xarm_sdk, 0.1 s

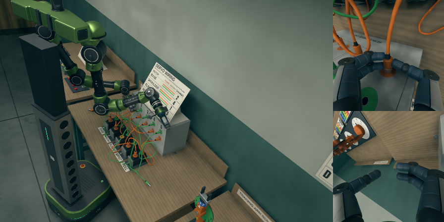R 220 -698 365, 2 -62 -78, 68 58 -45, 29, tips 0 -24 129, 12 23 131, -12 23 130. L 434 -220 126, 0 -54 -84, 39 77 -50, 10, tips 0 13 126, 12 -14 130, -12 -14 130. Base. Camera -805 -1293 1359, 69 42 -59, 59 -80 11
right.set_servo_cartesian([220.2, -698.3, 365.4, -150.2, 25.5, 144.7])
right.set_gripper_position(197)
right.move_thumb(0.0, -23.5, 129.0)
right.move_index(11.5, 22.6, 130.7)
right.move_middle(-11.5, 23.0, 130.5)
left.set_servo_cartesian([434.2, -219.6, 126.0, -149.3, 12.4, 160.3])
left.set_gripper_position(67)
left.move_thumb(0.0, 13.0, 126.3)
left.move_index(11.5, -14.2, 130.0)
left.move_middle(-11.5, -13.8, 130.4)
base.move(0.0, 0.0, 0.0)

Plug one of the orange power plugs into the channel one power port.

right.set_servo_cartesian([221.2, -698.6, 365.0, -150.1, 25.4, 144.7])
right.set_gripper_position(195)
right.move_thumb(0.0, -23.3, 128.4)
right.move_index(11.5, 22.5, 129.9)
right.move_middle(-11.5, 23.1, 130.4)
left.set_servo_cartesian([434.2, -219.8, 126.4, -149.1, 12.5, 160.5])
left.set_gripper_position(3)
left.move_thumb(0.0, -4.1, 113.9)
left.move_index(11.5, 2.1, 121.1)
left.move_middle(-11.5, 3.4, 120.4)
base.move(0.1, 0.0, 0.0)
